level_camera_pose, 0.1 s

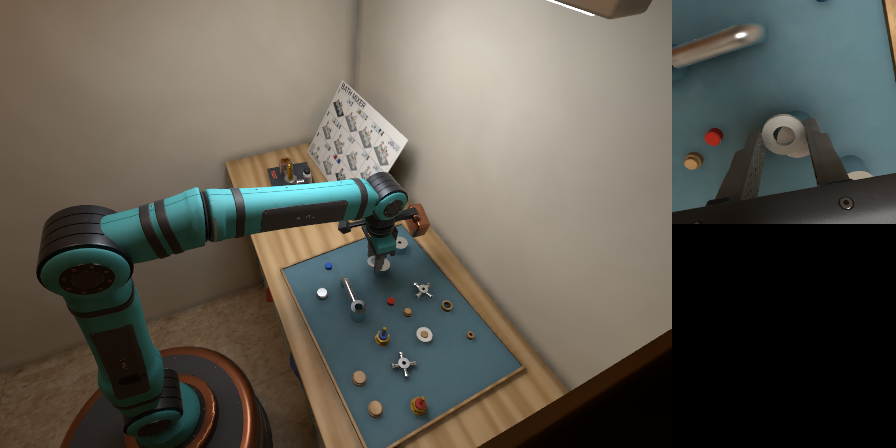R 105 744 577, 0 100 0, -29 0 96, 36. Camera 825, 0 73 69, 100 0 0
R526686394500600500471500596036

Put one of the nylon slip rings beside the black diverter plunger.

R517684408499600500471500596026
